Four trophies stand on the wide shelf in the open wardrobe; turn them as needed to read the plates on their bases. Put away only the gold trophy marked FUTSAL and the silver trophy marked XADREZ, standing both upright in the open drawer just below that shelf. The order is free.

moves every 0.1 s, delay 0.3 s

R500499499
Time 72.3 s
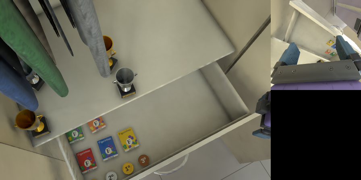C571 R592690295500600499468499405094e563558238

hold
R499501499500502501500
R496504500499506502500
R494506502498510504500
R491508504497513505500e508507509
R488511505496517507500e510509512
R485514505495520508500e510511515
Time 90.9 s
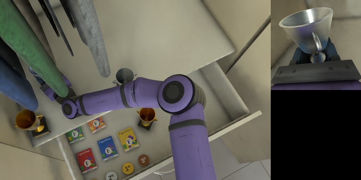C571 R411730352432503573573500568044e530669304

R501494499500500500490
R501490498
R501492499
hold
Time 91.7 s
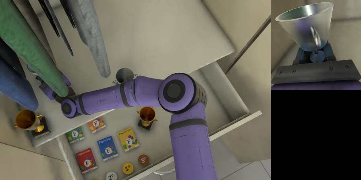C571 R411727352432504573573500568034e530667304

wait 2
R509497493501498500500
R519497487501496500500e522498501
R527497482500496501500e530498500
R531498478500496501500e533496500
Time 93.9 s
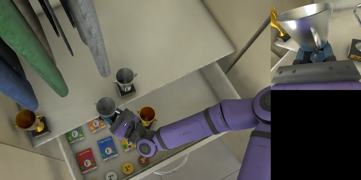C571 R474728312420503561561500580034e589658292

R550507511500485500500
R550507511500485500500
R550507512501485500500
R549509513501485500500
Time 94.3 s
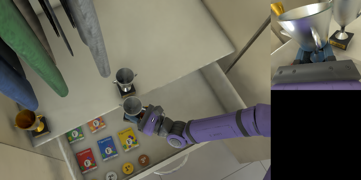C571 R496731314410503544544500590034e605651282

R545516513500483500500
R541523512500481500500
R530531511500480500500
R520537509500481500500
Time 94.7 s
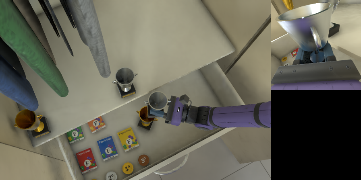C571 R517735319403503522522500597034e607643279

R510542508500481500500
R505545507501482500500
R501544505501484500500
R500543504500486500500
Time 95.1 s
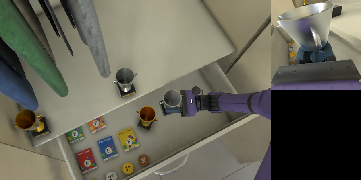C571 R530750323400503493493500600034e599652286

R500540503500490500500
R499536501501494500500
R499532500
R499529500500500500500
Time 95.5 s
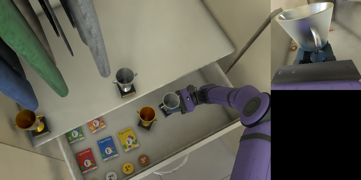C571 R531769326405503470470500595033e587674292

R499524499
R499517499
R500509499
R500502499
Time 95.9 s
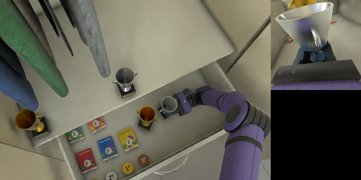C571 R531784326406503466466500594033e581691291

hold
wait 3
R499499500
hold
hold
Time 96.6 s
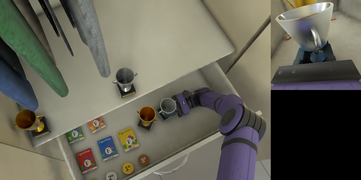C571 R530787326406503466466500594033e579696290

hold
R501500499
R501502499
R500504499
R500504499
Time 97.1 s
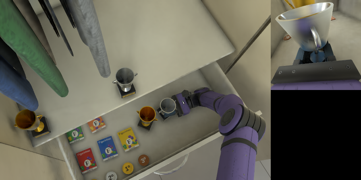C571 R530788326406503466466500594033e579696290

R500504499
R500498499
hold
hold
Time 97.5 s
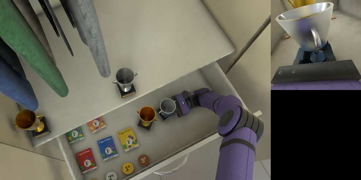C571 R530789326406504466466500594033e578698290

hold
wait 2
R501499500500500500524
hold
hold
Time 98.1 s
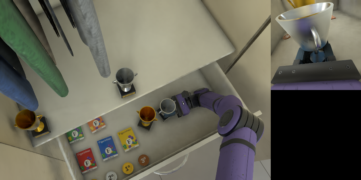C571 R530789326406503466466500594033e578698290

hold
R501496500500500500536
R506490502
R511481503501502499500
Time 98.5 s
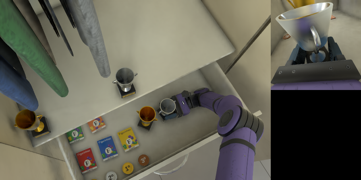C571 R530789326406503466466500594057e578698290

R512471502501507498500
R511462502501511496500
R509456499501514494500
R509453497502515494500
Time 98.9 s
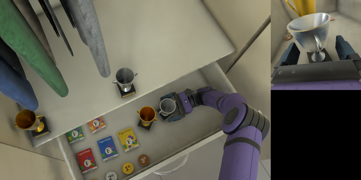C571 R533784328405505469469500595093e580694291

R515453497501512495500
R520456497500508496500
R525456498500504497500
R526457498500502497500
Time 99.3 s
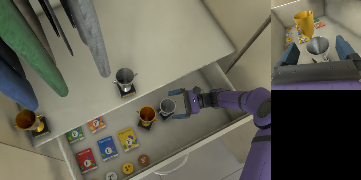C571 R537765327401513490490500599093e593667289

R527458498500501498500
R527458498501501499500e511463485
R524463498501501499500e510468485
R521467498500501499500e506472487
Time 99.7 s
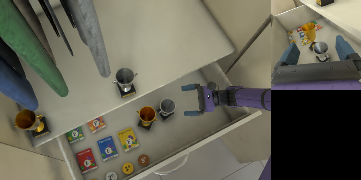C571 R548746326402518496496500600093e600646284

R516476498500500499500e503479491
R509485499
R504492499500500500500
hold
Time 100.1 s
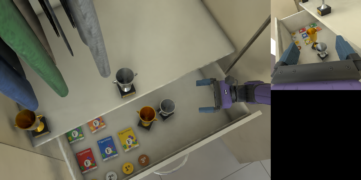C571 R558731326402520498498500600093e604630278

R501499499
hold
hold
hold
